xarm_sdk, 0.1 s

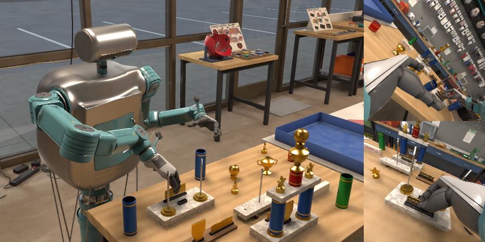R 455 -4 72, 15 36 -92, 97 -25 6, 0, tips 15 40 124, 20 53 126, 4 54 125. L 323 328 149, 25 -97 3, -96 -24 14, 96, tips 15 12 123, 21 -106 124, 4 -106 125. Base. Camera 1222 -909 781, -59 72 -36, 77 64 1
right.set_servo_cartesian([455.4, -3.9, 72.3, 176.3, -22.4, 76.9])
right.set_gripper_position(0)
right.move_thumb(14.9, 40.3, 124.2)
right.move_index(19.7, 52.6, 125.6)
right.move_middle(4.4, 54.2, 125.2)
left.set_servo_cartesian([322.6, 328.2, 149.3, 76.1, -81.8, 28.0])
left.set_gripper_position(850)
left.move_thumb(15.2, 11.9, 123.1)
left.move_index(21.2, -105.6, 124.3)
left.move_middle(4.1, -106.1, 125.3)
base.move(0.0, 0.0, 0.0)

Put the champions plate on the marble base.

right.set_servo_cartesian([454.6, -3.4, 70.8, 174.8, -22.3, 76.2])
right.set_gripper_position(1)
right.move_thumb(17.6, 55.3, 118.8)
right.move_index(20.2, 41.3, 121.1)
right.move_middle(4.6, 50.1, 123.4)
